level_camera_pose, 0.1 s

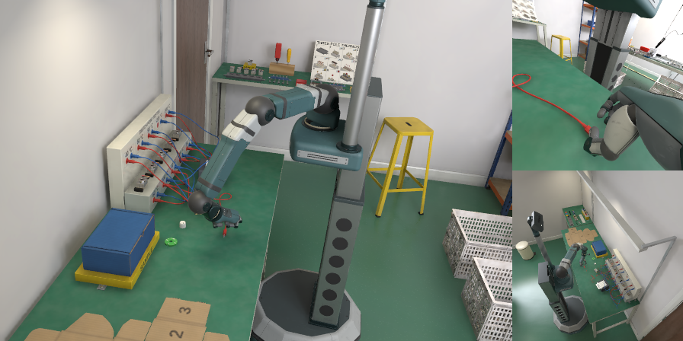R -30 992 1414, -11 90 43, 97 0 24, 11, tips 17 28 106, 18 66 108, 6 44 75. Base. Camera 1824, 4 47 88, 100 -8 0
R492748604489590543597500524011t500500500i500500500m500500500 B500500500

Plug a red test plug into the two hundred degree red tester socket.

R492754606490590543597500523011m499500500
